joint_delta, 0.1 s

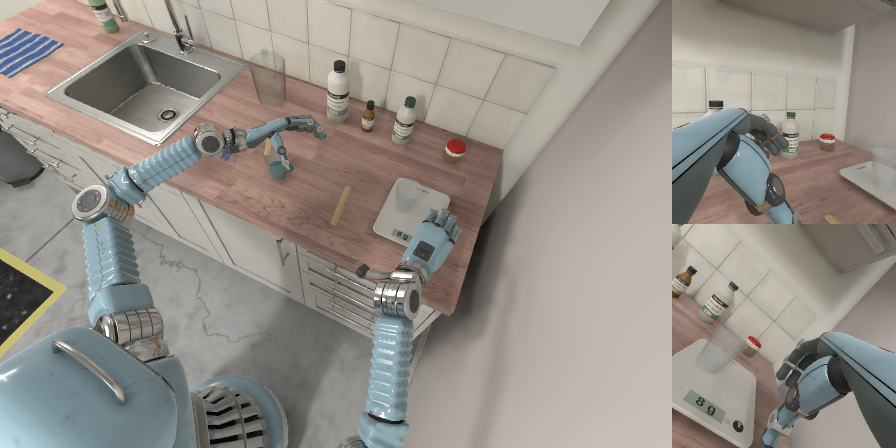R joints 97 20 -51 67 -140 46 -147, 735 217 106, 32 19 -93, 72 59 37, 75, tips 16 43 128, 25 134 127, 6 134 127, -11 136 122, -28 138 106. L joints -34 83 58 92 113 -31 21, 527 557 138, 50 -52 -70, -85 -47 -26, 108, tips 16 -26 126, 25 -152 127, 7 -152 127, -11 -153 122, -27 -154 104. Torso joints 250. Camera 382 -69 806, 19 48 -85, 95 -32 3

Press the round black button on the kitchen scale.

R508461464419496442483499t500501500i500500500m500500500r500500500 L477450548489521456535500t500501500i500500500m500500500r500501500l500500500 T498
